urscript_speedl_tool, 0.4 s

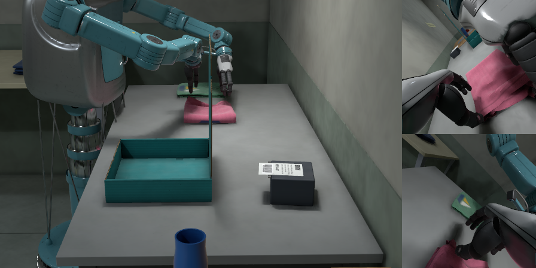R -40 597 2126, 1 100 7, 13 -7 99, 51, tips 15 14 124, 21 80 126, 4 80 125. L 86 608 2109, 2 99 -11, -18 12 98, 59, tips 15 -10 124, 21 -84 125, 4 -84 125. Base. Camera 681, 0 35 94, 100 1 0

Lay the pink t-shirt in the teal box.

speedl(in_tool([-0.004, -0.040, 0.023, 0.32, 0.00, -0.02]), a=5) # right
rq_move(101) # right
set_thumb([0.000, -0.005, 0.000]) # right
set_index([0.000, 0.003, 0.000]) # right
set_middle([0.000, 0.003, 0.000]) # right
speedl(in_tool([0.000, 0.002, 0.020, 0.00, 0.00, 0.00]), a=5) # left
rq_move(99) # left
set_thumb([0.000, 0.000, 0.000]) # left
set_index([0.000, 0.000, 0.000]) # left
set_middle([0.000, 0.000, 0.000]) # left
set_base([0.000, 0.000, 0.000])
